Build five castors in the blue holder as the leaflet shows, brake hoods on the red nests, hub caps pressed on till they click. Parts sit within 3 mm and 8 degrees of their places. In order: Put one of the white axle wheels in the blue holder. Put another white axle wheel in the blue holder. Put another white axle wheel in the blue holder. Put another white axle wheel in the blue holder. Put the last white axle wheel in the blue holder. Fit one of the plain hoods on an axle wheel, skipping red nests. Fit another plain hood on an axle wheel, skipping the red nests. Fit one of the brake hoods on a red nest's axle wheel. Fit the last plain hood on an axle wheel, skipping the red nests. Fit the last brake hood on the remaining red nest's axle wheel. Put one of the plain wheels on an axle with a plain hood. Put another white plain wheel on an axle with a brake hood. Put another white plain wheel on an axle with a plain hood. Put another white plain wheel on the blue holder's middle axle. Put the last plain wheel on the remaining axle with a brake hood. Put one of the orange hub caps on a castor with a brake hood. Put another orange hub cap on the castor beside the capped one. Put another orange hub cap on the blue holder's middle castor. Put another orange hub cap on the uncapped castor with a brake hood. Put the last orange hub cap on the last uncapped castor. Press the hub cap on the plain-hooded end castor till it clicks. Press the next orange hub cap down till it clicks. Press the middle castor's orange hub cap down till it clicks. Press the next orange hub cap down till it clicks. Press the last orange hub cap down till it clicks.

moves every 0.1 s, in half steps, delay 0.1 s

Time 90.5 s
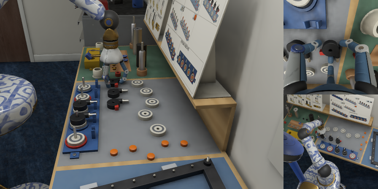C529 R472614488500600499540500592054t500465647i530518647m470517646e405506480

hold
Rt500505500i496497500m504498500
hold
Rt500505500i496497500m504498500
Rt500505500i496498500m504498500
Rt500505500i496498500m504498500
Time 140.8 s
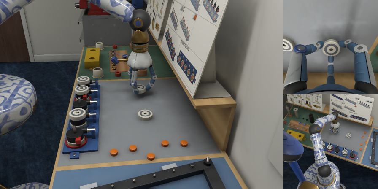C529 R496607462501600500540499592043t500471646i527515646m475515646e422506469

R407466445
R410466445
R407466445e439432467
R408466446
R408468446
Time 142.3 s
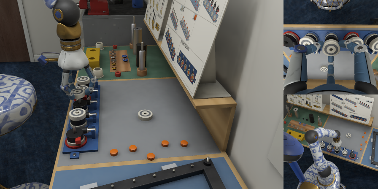C529 R449596432500600500539500592043t500471646i527515646m475515646e393477450

R506514501
R504520499
R502524499i480490491m519489492
R499528498
R500526500
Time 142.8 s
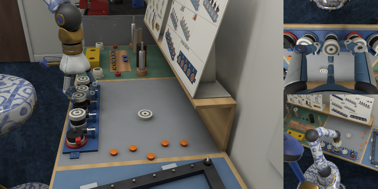C529 R450602432500600500539500592043t500471646i527516646m475515646e398480453

R500516500
hold
R500502500500500500500
hold
Rt500511496i485492494m515492494
Rt500504499i495497499m505497499
R500500500t500499500i501500500m499500500
Rt500499500i501501500m499501500
Rt500498500i501501500m499501500
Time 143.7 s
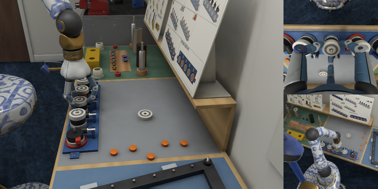C529 R450604432500600500539500592047t500469646i528517646m473516646e400481453

Rt500498500i501501500m499501500
Rt500494500i504502500m496502500
Ri505502500m495503500
Ri503502500m496502500
Ri501500501
Rt500499500
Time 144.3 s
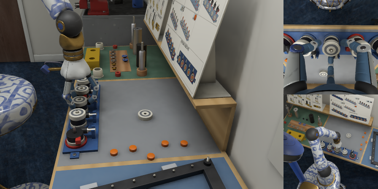C529 R450604432500600500539500592059t500463646i533519647m468519646e400481453

hold
R500498500
R503486501
R510472500
R532464505e496498498
R559464508e514510507
R584476506e543526517
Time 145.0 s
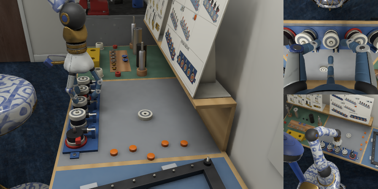C529 R456597433500600500539500592059t500463646i532519647m468519646e399480453

R602490501e565542521
R608510492e583554516
R606528486e589560507
R602536484e587564497
R602536484
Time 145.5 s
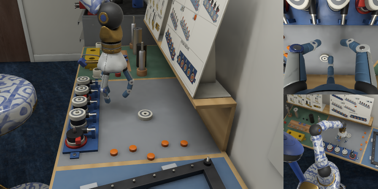C529 R484600432499600499539501592059t500463646i532519647m468519646e420495457

R597532483
R587528482
R568522486
R547514490
R523506494501500497500
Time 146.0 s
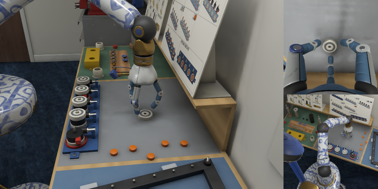C529 R505607428500600500539500592059t500463646i532519647m468519646e436510453

hold
hold
hold
R500512500
R500526500
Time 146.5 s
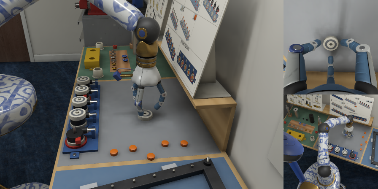C529 R505608428500600500539500592059t500463646i532519647m468519646e436511453

R498532501
R498530501
R498516501
R499506498
R499500498
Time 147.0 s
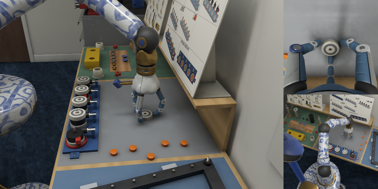C529 R505614428500600500539500592059t500463646i532519647m468519646e438513454

hold
Rt500502500i497499500m502499500
Rt500504500i495498500m504498500
hold
Rt500504500i496497500m504498500
Rt500504500i496497500m504498500
Rt500504500i496497500m504498500
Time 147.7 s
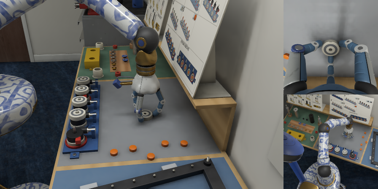C529 R505614428500600500539500592049t500467646i527516647m472516646e438513454

Rt500499500i499499500m501500500
Rt500505498i491495496m508495497
Rt500512496i484491493m516491494
Rt500517494i479488490m521488491
R500498500i481489491m520489491
R496488498
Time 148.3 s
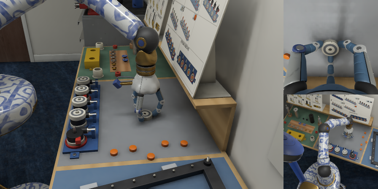C529 R505614428500600500539500592044t500469646i525514646m474515646e438513454

R491476494
R473470482
R453470469
R435468457
R425466450
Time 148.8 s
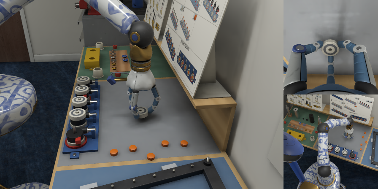C529 R498608423501600500539500592043t500469646i525514646m474515646e432504452

R418464447e457438476
R420464446
R419466444
R419466444
R417468445
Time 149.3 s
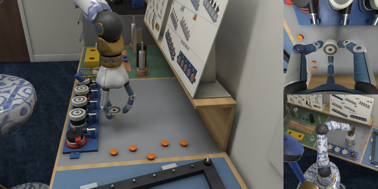C529 R474598407501600500539499592043t500469646i525514646m474515646e420488445

R418474447
R421488447
R430500451i481489492m518488492
R450508462
R469510475
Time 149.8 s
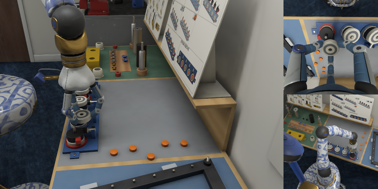C529 R457595395501600500539499592043t500469646i525514646m474515646e411480437

R487508487
R497502495
hold
hold
R502506503
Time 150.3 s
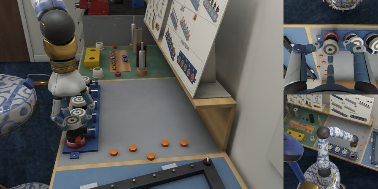C529 R454596393500600500539500592043t500469646i524514646m474514646e412480437

R503514505
R502520503
R501524502
R500526500
R500524500
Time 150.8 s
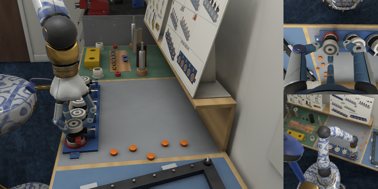C529 R455601393500600500539500592043t500469646i524514646m474514646e416483437

R499516498
Ri483489492
hold
R500500500
Rt500512496i487491495m515491494
Rt500504499i495497499m505497499
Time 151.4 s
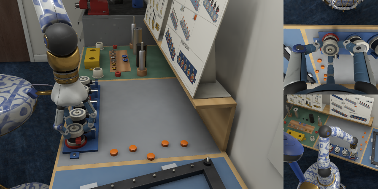C529 R455604393500600500539500592047t500468646i526515646m472516646e417484437

Rt500499500i500501500m499500500
Rt500499500i501501500m499500500
Rt500498500i501501500m499501500
Rt500498500i502501500m498501500
Rt500496500i503502500m497502500
hold
Rt500498500i504502500m497502500
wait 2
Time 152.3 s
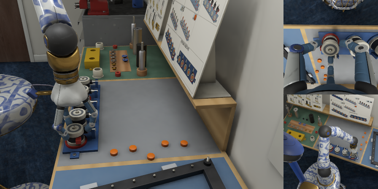C529 R455604393500600500539500592057t500463646i531518647m468518646e417484437

Rt500499500i502501500
R500498500
R500492500
R500486500
R500490500
hold
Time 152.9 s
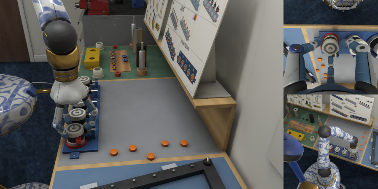C529 R455602393500600500539500592059t500463646i533519647m468518646e416483437

hold
R512484499t500505500i495497500m505498500e496496498
R523470499t500510500i490495500m510495500e493496500
R532458498t500511500i490494500m510494500e493496504
R537458497t500510500i491495500m509495500e499500506
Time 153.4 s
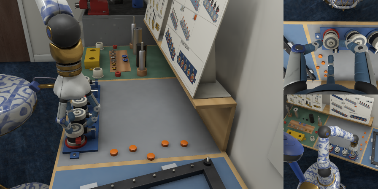C529 R459596393500600500539500592042t500471646i525515647m475515647e414482437

R539476493t500503499i494497498m505497498e514510503
R540502487t500500501i499499500m501499500e532522498
R552528477t500501500i498499499m502499499e557538491
R565544468500500500500t500507498i492495497m508495497e573552482
R566556465t500501500i499500501m500500501e574558477
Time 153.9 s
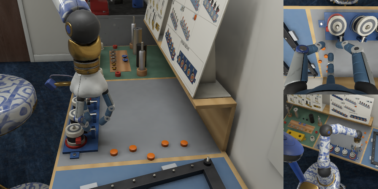C529 R472598389499600500539500592028t500477646i519511645m481511645e426490436

R560558467t500502500i498499500m502499500e564558473
R543548474t500507498i492495497m508496497e548546477
R525534483t500501500i499499500m501500500e528530484
R512516492t500498501i504502501m497502501e513512491
Ri507504503m494503503e504504495
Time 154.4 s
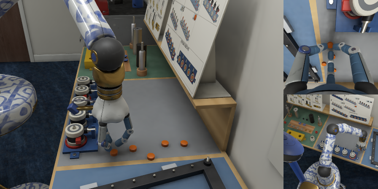C529 R482609383499600500539500592021t500480645i515509645m485509645e437501432

R500500500m496502502
R498500501500500500500
hold
hold
R502512499
R502524499
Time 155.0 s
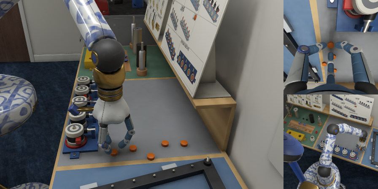C529 R482609383500600500539500592028t500478646i519511647m481511647e437501432

R503528501
R500524500
R500514500
R500506500
hold
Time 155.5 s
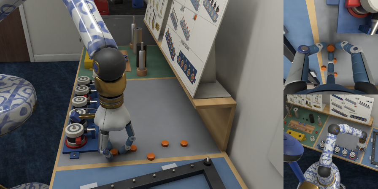C529 R483614383500600500539500592028t500478646i519511646m481511646e439503431

hold
Rt500504500i496498500m504498500
hold
Rt500504500
Rt500504500i496498500m504498500
Rt500504500i496498500
Rt500504500m503498500
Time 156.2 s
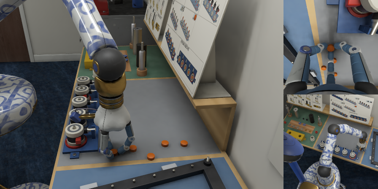C529 R483614383500600500539500592019t500483647i515509646m485509646e439503431

Rt500501499i498499499m502499499
Rt500504498i495497497m505497497
R498498501
R494480502i495497498m505497498
R483456507
R462438516
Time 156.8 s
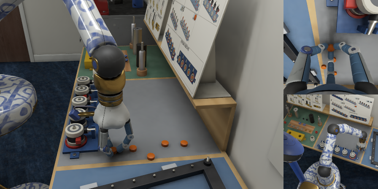C529 R481610383500600500540500592017t500483646i515508646m486508646e437500432

R442434525
R429438531
R420450532
R415468531
R425484524e436456502
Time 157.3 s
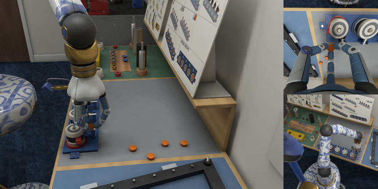C529 R462596391501600500539500592017t500483646i515508646m486508646e417484437

R448496516
R470502509
hold
R497500502
hold
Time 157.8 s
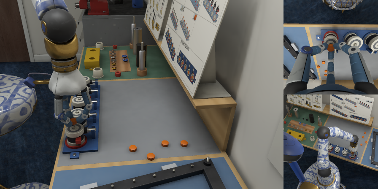C529 R454596393500600500539500592017t500483646i515508646m486508646e412480437

hold
R502508499
R502516499
R502518499
R500516500
hold
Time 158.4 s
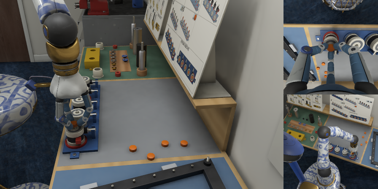C529 R455599393499600500539500592017t500483646i515508646m486508646e414482437

hold
hold
Rt500502499i498499499m503499499
Rt500499500i499500500m501500500
Ri501500500m499500500
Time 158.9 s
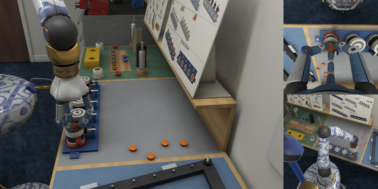C529 R455600393500600500539500592018t500483646i515509646m486509646e414482437

Rt500498500i502501500m498501500
Rt500498500i502501500m498501500
Rt500497500i503502500m497502500
Rt500497500m497502500
hold
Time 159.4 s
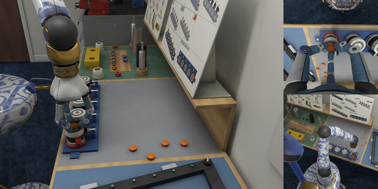C529 R455600393500600500539500592025t500479647i518510646m483510646e414482437

Ri501501500m498501500
hold
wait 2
R502492499
R502478499
R513472498
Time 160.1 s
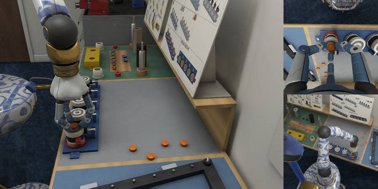C529 R455598393500600500539500592028t500478646i519511646m481511646e413481437

R534476496
R560492493
R583508487
R596526485
R601542485
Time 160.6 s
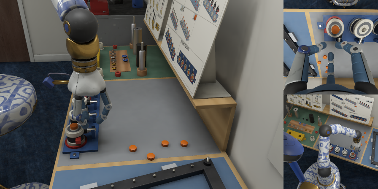C529 R472597391499600500539500592028t500478646i519511646m481511646e425489438

R595550484
R593550483
R578540486
R554530490
R530518494
